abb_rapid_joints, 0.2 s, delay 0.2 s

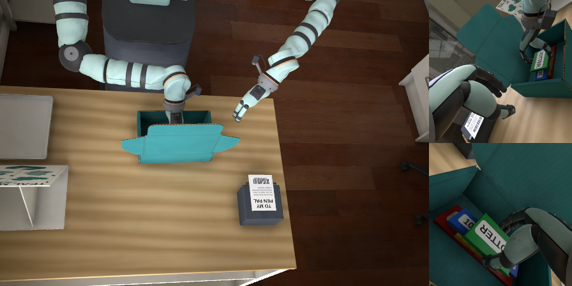R joints 70 13 -65 85 56 -104 110, 517 82 50, 0 0 -100, 100 4 0, 53, tips 12 7 104, 18 73 105, 3 73 105. L joints 31 88 -32 120 96 -33 4, 482 271 153, 19 -18 -97, -72 65 -26, 25, tips 12 -20 105, 18 -58 105, 3 -58 105. Torso joints 208. Base. Camera 1066 -64 1221, -40 21 -89, 7 98 19
T_ROB_R: MoveAbsJ [70.4,12.5,-65.3,84.8,56.0,-103.9,110.3], vmax, fine, tool0;
T_ROB_R: g_MoveTo 52.7;
T_ROB_R: Set_thumb [12.3,7.4,104.3];
T_ROB_R: Set_index [17.8,72.6,105.3];
T_ROB_R: Set_middle [3.4,72.9,105.3];
T_ROB_L: MoveAbsJ [31.3,88.0,-31.5,119.5,95.8,-33.3,3.9], vmax, fine, tool0;
T_ROB_L: g_MoveTo 25.2;
T_ROB_L: Set_thumb [12.4,-20.3,104.7];
T_ROB_L: Set_index [17.5,-57.9,105.0];
T_ROB_L: Set_middle [3.3,-58.3,105.2];
Set_torso [207.8];
Set_base [0.0,0.0,0.0];

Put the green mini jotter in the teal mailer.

T_ROB_R: g_MoveTo 55.3;
T_ROB_R: Set_thumb [12.4,6.4,104.3];
T_ROB_R: Set_index [17.5,74.3,105.3];
T_ROB_R: Set_middle [3.4,74.5,105.4];
T_ROB_L: MoveAbsJ [39.3,89.6,-32.1,124.3,85.8,-43.7,30.6], vmax, fine, tool0;
T_ROB_L: g_MoveTo 29.3;
T_ROB_L: Set_thumb [12.5,-18.3,104.7];
T_ROB_L: Set_index [17.5,-60.9,105.0];
T_ROB_L: Set_middle [3.3,-60.3,105.2];
Set_base [0.0,-0.1,0.0];
